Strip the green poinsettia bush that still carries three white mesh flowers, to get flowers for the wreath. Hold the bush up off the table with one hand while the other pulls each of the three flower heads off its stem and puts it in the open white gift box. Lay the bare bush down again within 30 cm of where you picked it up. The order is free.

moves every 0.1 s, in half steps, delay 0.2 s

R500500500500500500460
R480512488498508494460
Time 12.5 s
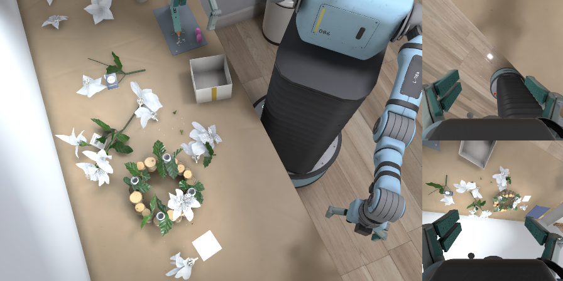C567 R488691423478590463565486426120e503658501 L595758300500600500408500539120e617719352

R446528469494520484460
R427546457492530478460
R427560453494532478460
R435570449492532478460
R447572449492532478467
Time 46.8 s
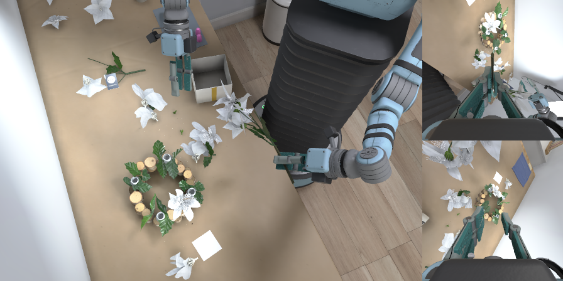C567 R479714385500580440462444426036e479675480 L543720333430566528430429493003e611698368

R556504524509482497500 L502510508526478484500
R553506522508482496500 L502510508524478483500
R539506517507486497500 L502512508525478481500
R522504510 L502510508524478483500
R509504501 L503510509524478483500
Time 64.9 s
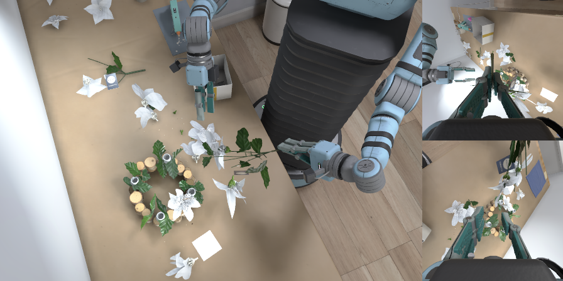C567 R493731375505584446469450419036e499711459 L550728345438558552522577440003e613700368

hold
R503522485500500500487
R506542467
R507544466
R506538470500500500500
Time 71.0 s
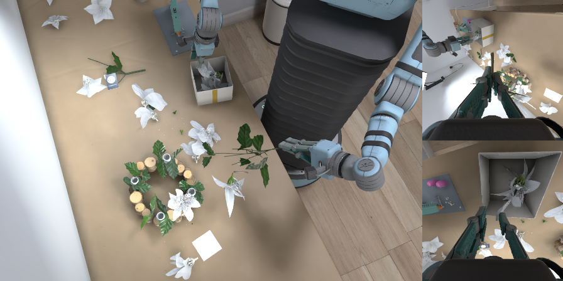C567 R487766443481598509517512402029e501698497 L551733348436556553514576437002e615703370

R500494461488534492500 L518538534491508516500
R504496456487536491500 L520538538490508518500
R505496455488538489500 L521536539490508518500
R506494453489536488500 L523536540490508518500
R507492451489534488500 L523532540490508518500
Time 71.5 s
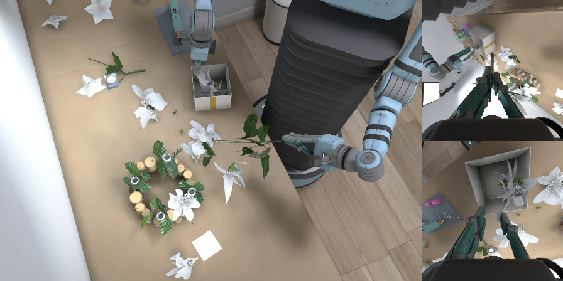C567 R487763433491600504487503401030e497699491 L556743358431550552498570429002e621714381

R508488447489534488500 L522530542490508515500
R509486445487534486500 L522528545490508515500
R510484444487534484500 L524528546489508516500
R513482443488534482500 L526526547489508516500
R515478440491532482500 L526522547489508516500
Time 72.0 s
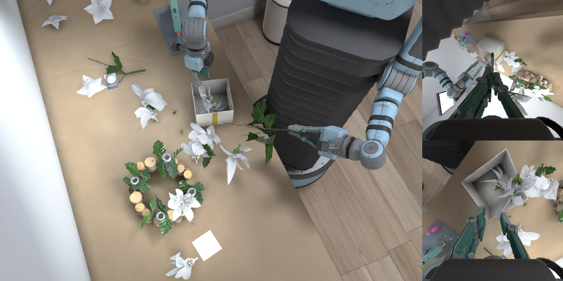C567 R489760418505600495454498411030e498706480 L562752370427545551482560422002e629724395

R516476438491532482500 L524518543490506515500
R516470435490532479500 L516512530493504510500
R518466435489530478500
R521462432490528476500
R522458430491528474500
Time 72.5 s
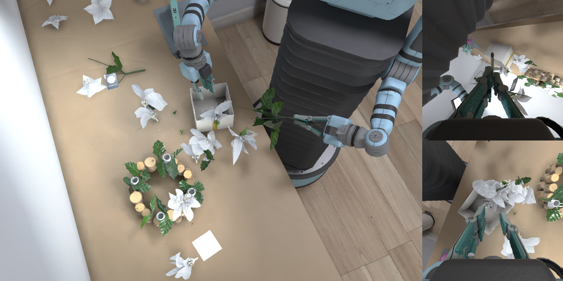C567 R494753402521596483430503429030e498710468 L567756379424541550473551418002e635727405

R523452428492528473500
R525446429492526470500
R527438429493524468500
R527438433493520471500
R518460459495512482500
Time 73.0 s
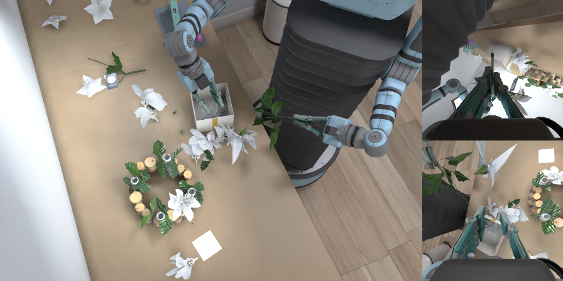C567 R499741385538588472418518446030e498710456 L567756379424541551473552419002e634727404

R507486486
hold
hold
hold
hold
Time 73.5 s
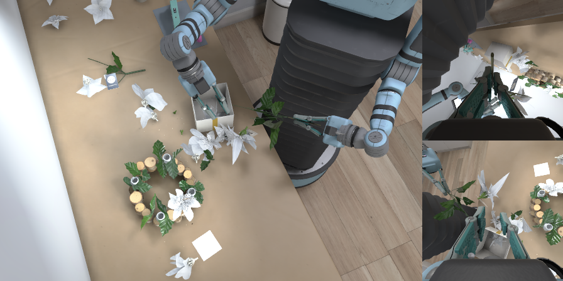C567 R503734377545583467416526451030e498709448 L567756379424541551473552419002e634727404

R512518489500500500495
R525536481
R529540479
R524534483
R519530486
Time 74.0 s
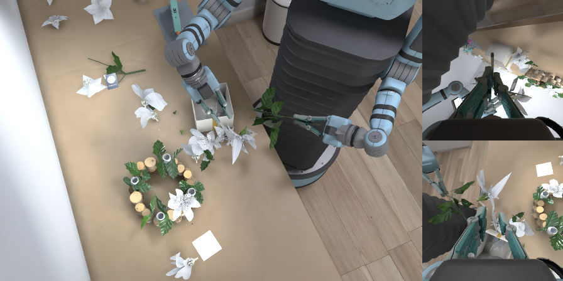C567 R506739375545583467417526451025e502712446 L567756379424541551473552419002e634727404

R515528489
R514526490
R514524490
R509514494
hold
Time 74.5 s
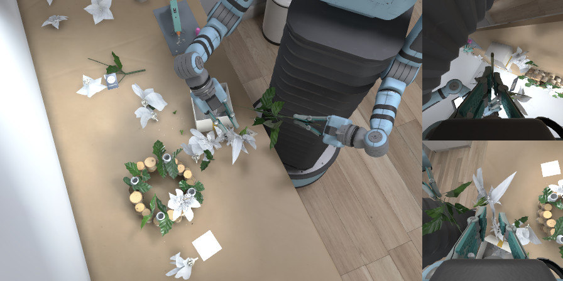C567 R511747372545583467417526451025e508716443 L567756379424541551473552419002e634727404

hold
hold
R500500500500500500475
hold
R500500500
hold
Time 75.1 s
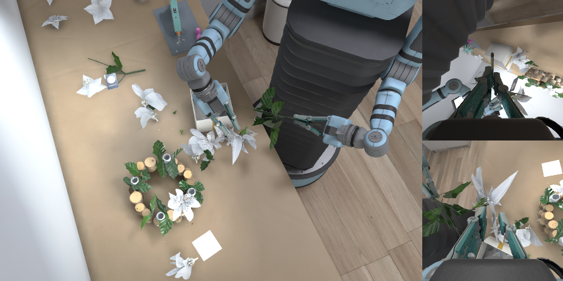C567 R511749371545583467416526451016e510717443 L567756379424541551473552419002e634727404

hold
hold
R494502491
R488506482
R480506479500502500500
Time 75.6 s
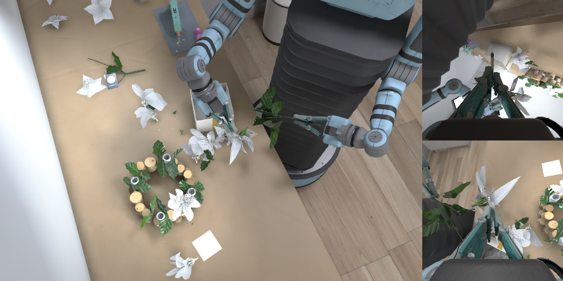C567 R511749371545583467416526451004e510717442 L567756379424541551473552419002e634727404

R475504483502506501500
R465506498504514501500
R460510516506524502500 L501500498
R457514534507530500500 L505500486491504503500
R459516542510534500500 L509500472481506506500
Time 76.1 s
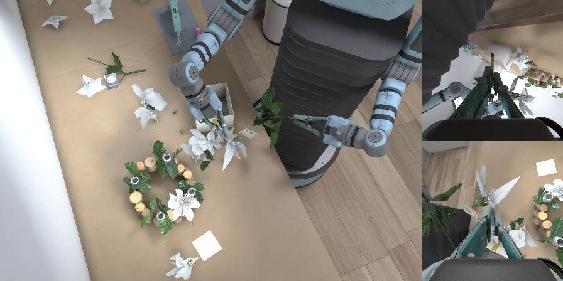C567 R505751368543583466414528458004e507714440 L567756379424541551473552419002e635727404

R461516546511536498500 L513500463477508508500
R463516547511536498500 L513500460477508508500
R465512547509534497500 L512498462478508507500
R464510548509536497500 L513498460477508506500
R467506550509536497500 L515496461477508506500
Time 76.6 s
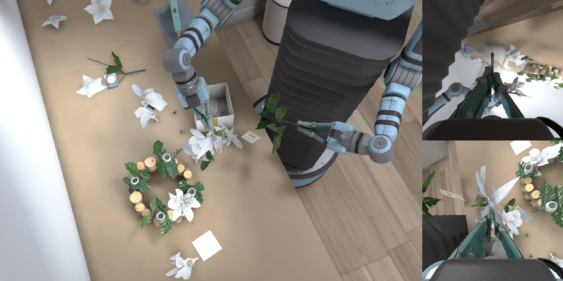C567 R494754379532586461405530489004e501713456 L570756371425545549465536413002e636726397

R473504549508536496500 L513496463478506507500
R476500552509536494500 L513496460477506508500
R482498551509534494500 L515496461477508506500
R489496548508534491500 L516494460477508506500
R493492546508534491500 L516492460477508506500
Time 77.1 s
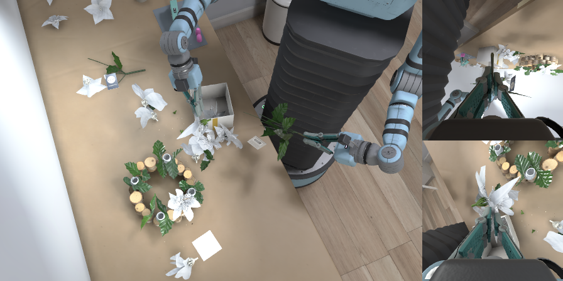C567 R486755391523588459408533521004e497708470 L573756361425549545458517411002e638724391

R500490546508534488500 L515492457477508506500
R506490543509532487500 L516492460477508506500
R516488540511530484500 L516490460477506506500
R524488539511530481500 L516488460477506506500
R531488536511528481500 L517488458478508504500
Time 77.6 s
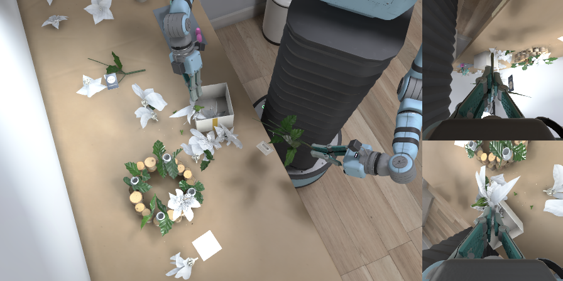C567 R485753403517590460422537551004e490695484 L577754350426554540450496413002e640721384

R538488533512528479500 L518486456477508506500
R542490531513526477500 L518486459477508506500
R547490530514526476500 L518486459478508504500
R552490531517524475500 L518484459478508504500
R551492528517522475500 L517484461478506504500
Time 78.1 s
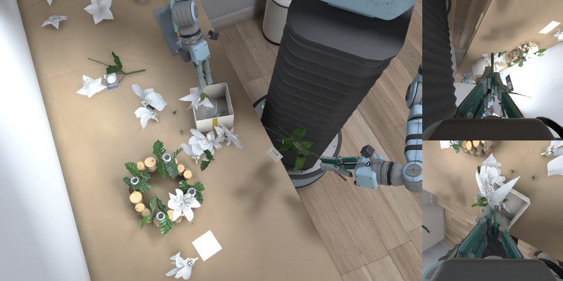C567 R494750412522591464446542573004e484677490 L582750339426558533445475420002e643717377

R534494518511514484500 L512490476486504503500
hold
hold
R497500501
hold
